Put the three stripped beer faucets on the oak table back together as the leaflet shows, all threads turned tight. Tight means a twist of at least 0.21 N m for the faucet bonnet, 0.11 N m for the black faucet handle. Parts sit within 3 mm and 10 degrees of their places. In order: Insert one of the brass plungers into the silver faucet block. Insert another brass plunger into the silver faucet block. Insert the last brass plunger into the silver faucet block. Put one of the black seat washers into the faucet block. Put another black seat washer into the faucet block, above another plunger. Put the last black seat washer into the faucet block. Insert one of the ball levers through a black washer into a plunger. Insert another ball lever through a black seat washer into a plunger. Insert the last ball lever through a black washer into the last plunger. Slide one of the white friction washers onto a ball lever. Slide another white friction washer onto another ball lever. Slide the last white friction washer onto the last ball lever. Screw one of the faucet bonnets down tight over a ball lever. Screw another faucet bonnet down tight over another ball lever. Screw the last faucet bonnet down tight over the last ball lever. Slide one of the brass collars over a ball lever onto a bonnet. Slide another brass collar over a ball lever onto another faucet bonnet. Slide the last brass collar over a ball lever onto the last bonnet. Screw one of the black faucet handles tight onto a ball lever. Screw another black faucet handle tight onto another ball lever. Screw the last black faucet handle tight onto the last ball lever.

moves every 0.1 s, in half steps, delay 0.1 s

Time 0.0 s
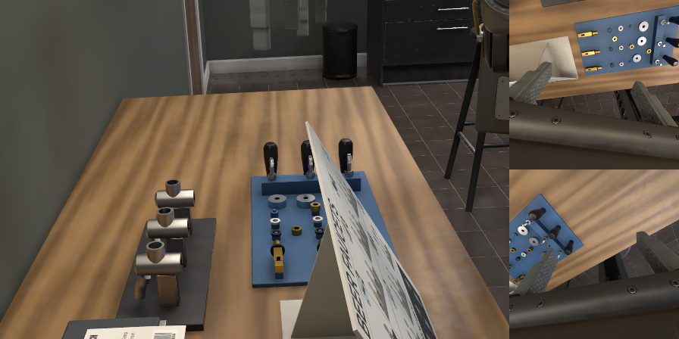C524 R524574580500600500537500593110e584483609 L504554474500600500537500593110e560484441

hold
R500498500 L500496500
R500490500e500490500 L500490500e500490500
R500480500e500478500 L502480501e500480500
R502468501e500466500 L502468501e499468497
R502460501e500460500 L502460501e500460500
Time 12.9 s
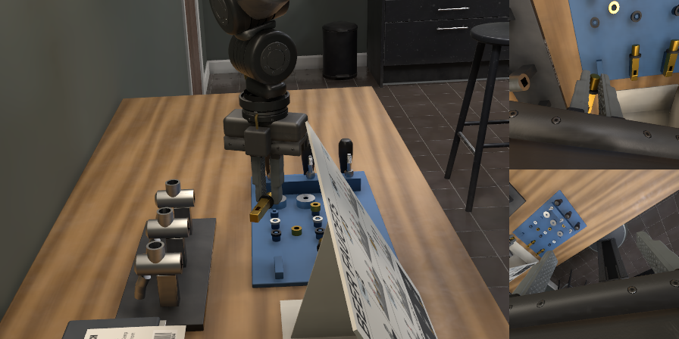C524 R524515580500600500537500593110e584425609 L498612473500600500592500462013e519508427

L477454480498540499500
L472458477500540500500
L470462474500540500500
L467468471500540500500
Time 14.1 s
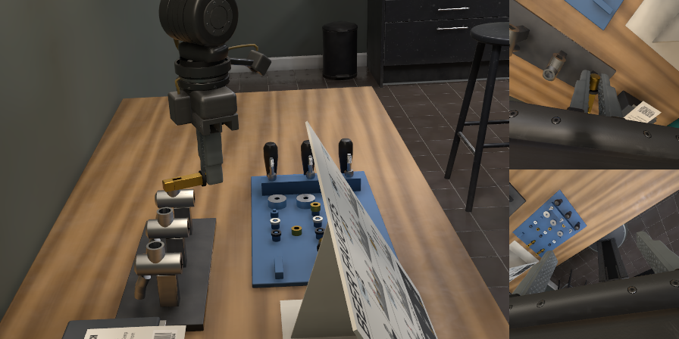C524 R524515579500600500537500593110e584425609 L479596456500600500533500406013e522500423

L464526468497536501500
L469530472497530501500
L474530477499524502500
L483530482500518500500
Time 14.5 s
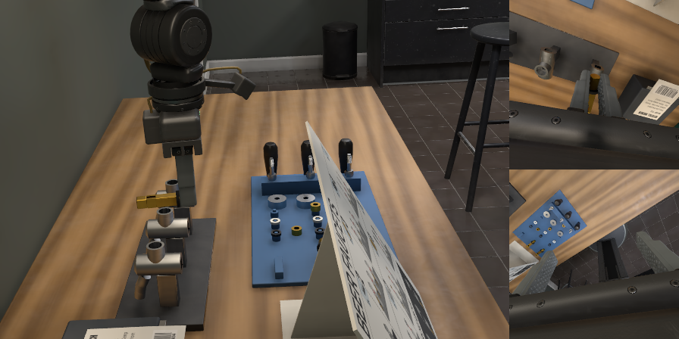C524 R524515579500600500537500593110e584425609 L471601449500600500509500400013e519501427

L487526488500512500500
L494518494499508502500
L497510497
L500504500
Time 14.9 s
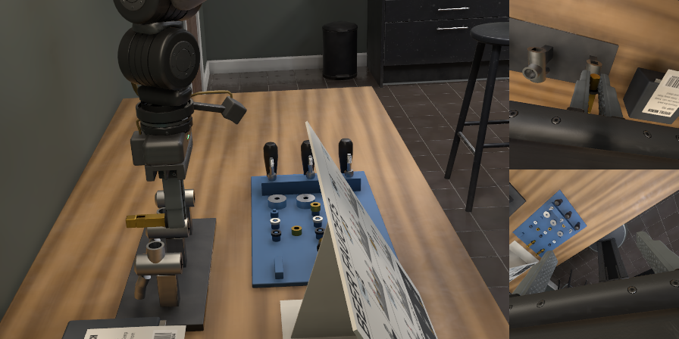C524 R524515579500600500537500593110e584425609 L468606446500600500499500400013e517504429

hold
hold
hold
L504490499
L511482497
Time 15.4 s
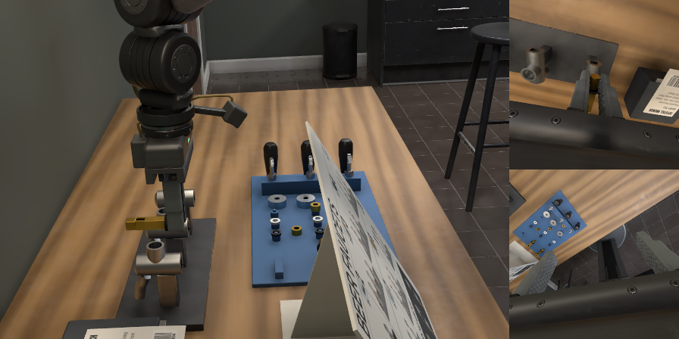C524 R524515579500600500537500593110e584425609 L468607446500600500498499400013e517504429

L531480493
L553488491
L566504491
L567522494
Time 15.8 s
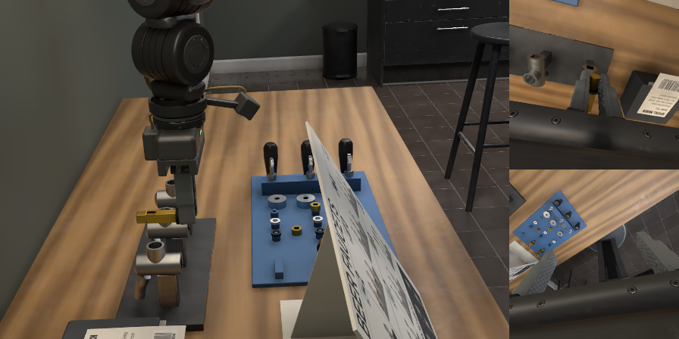C524 R524516580500600500537500593110e584425609 L474604445500600499499499400013e522503424

L558542497501498498500
L545552504
L529554507
L519550508
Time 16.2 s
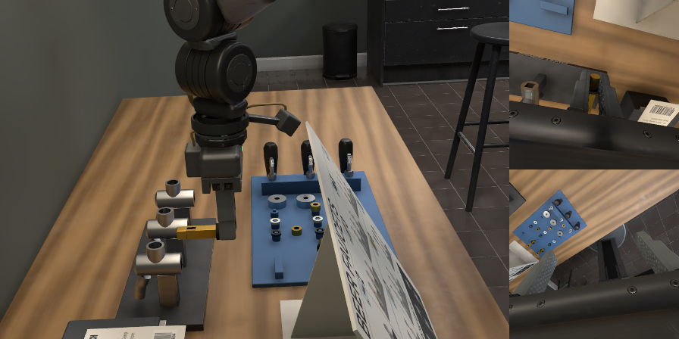C524 R524515579500600500537500593110e584425609 L486612444500600500499500400013e527506419

L510544507
L502536507
L499522504
L499512502
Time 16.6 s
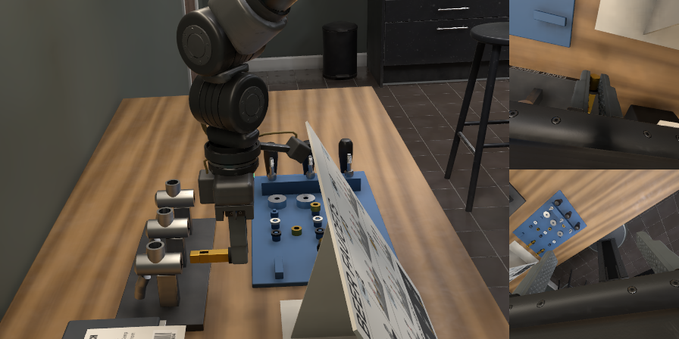C524 R524515579500600500537500593110e584425609 L488621446500600500499500400013e525510421

hold
hold
hold
hold
L494498500
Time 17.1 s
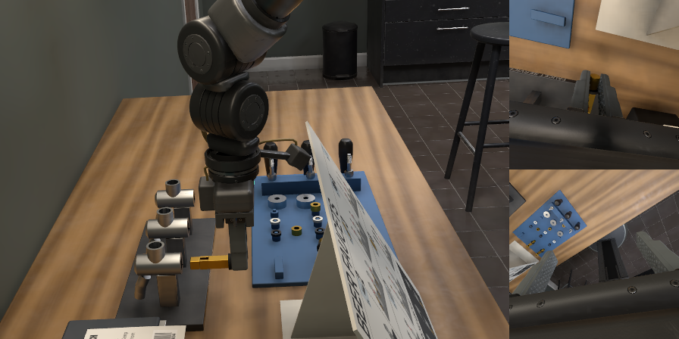C524 R524515579500600500537500593110e584425609 L488623446500600500499500400013e525511421

L487498500
L483498501
L485500502
L487500500
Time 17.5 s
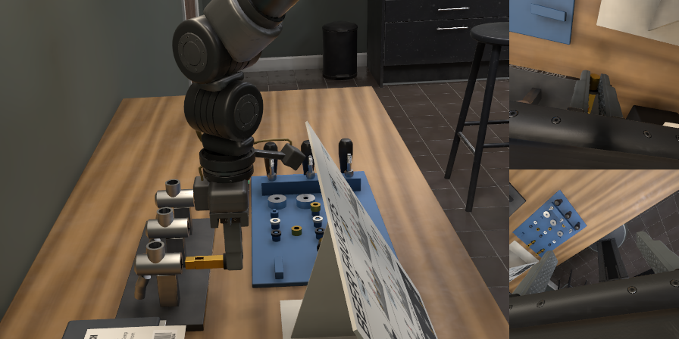C524 R524515579500600500537500593110e584425609 L485622446500600500499500400013e523511423

L489498501
hold
hold
L500500500
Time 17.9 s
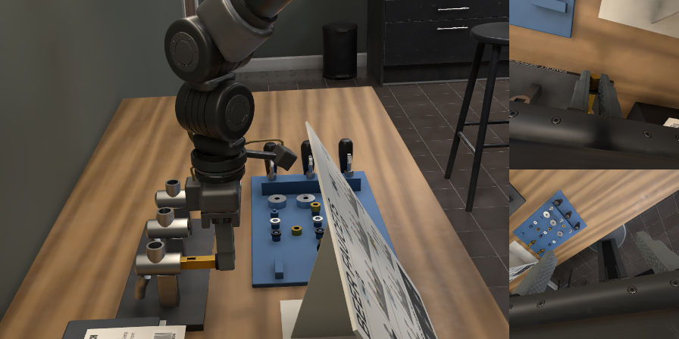C524 R524515579500600500537500593110e584425609 L484622446500600500499500400013e523511424

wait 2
L491498501
L479498502
L466498502
L460500500
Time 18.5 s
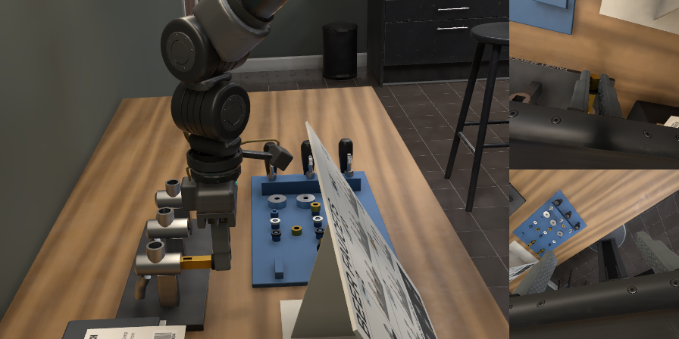C524 R524515579500600500537500593110e584425609 L482622446500600500499500400013e521511425

L462500501
L468498501
L477498499
L485498500
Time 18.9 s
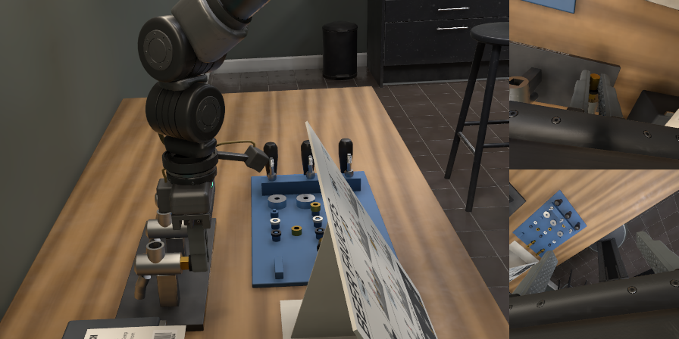C524 R524515579500600500537500593110e584425609 L474623446500600500499500400013e518512430

hold
hold
hold
L500500500502500501513
hold
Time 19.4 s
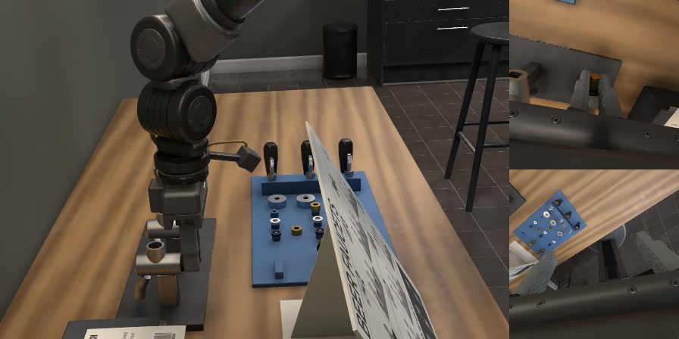C524 R524515579500600500537500593110e584425609 L472623446500600500499500400013e517513431

hold
hold
hold
hold
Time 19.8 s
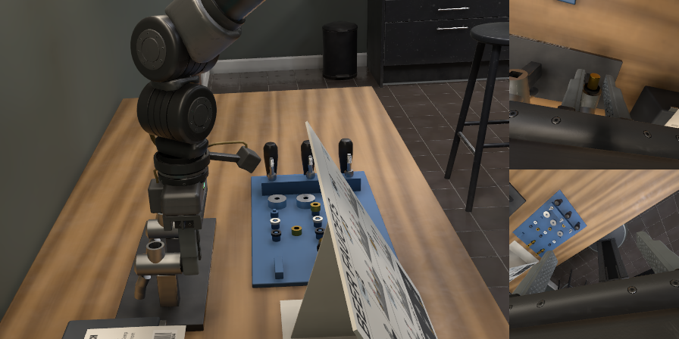C524 R524515579500600500537500593110e584425609 L472623446500600501499501400026e517513431

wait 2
L500486500
L499468502500500500507
L503440505500494500500
L509420511500486500500
L515410519500476500500
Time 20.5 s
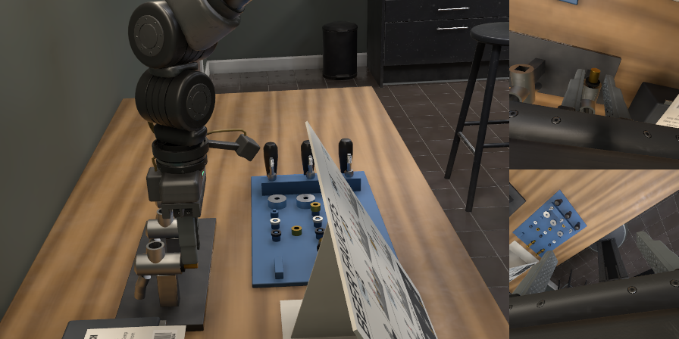C524 R524515579500600500537500593110e584425609 L472617446500600501501501400027e518510429

L523416528498466499500
L532426539498460499500
L538434545501458498500e515470484
L547444550501460498500
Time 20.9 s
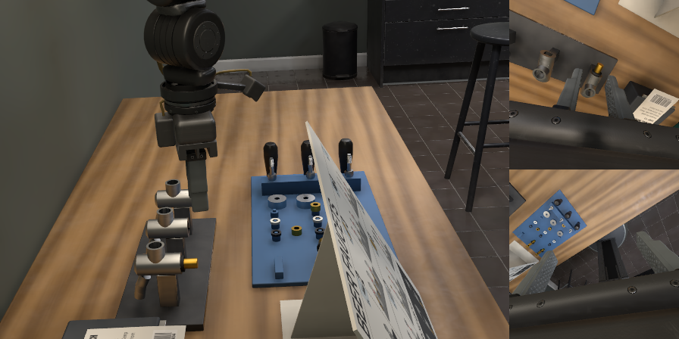C524 R524515579500600500537500593110e584425609 L476600451499600500522500402033e523503423

L555454553501460498500
L563466553501458498500
L568474550501458498500
L573486548500458500500
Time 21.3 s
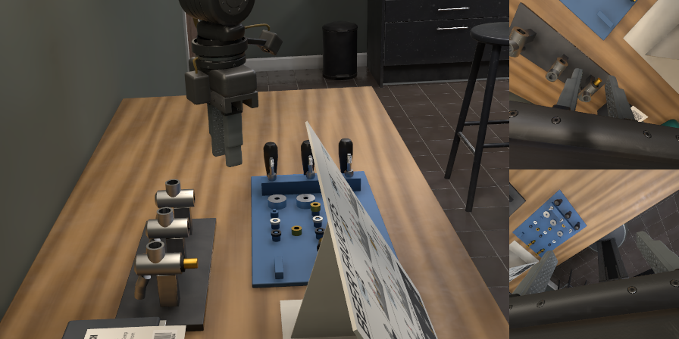C524 R524515579500600500537500593110e584424609 L487590462500600500549500413033e525499420

L576496545500460500500
L580506539501460498500
L580514533501458498500
L580526525501458498500
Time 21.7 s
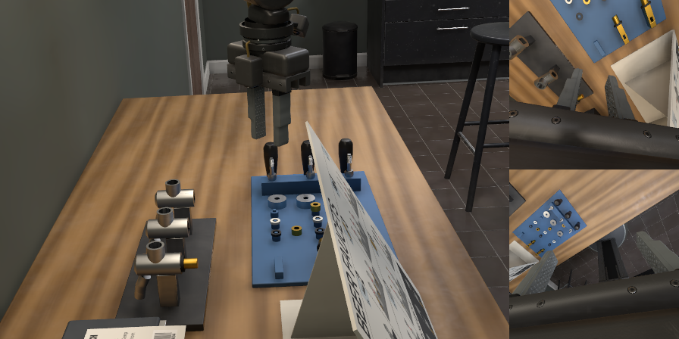C524 R524515579500600500537500593110e584424609 L502588470499600500572501430033e526500419

L579534521501458498500
L577542516501460498500e491514508
L572548512501460498500
L566556510500458500500
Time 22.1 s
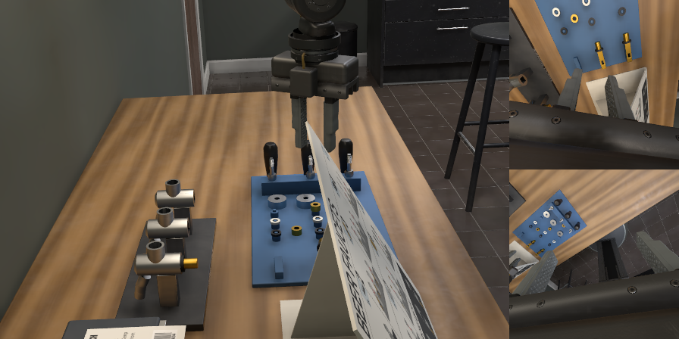C524 R524515579500600500537500593110e584424609 L518595475500600500589500454033e525503420

L559562506500460500500
L551572503502462501500
L544578499502464501500
L534576498500470500500
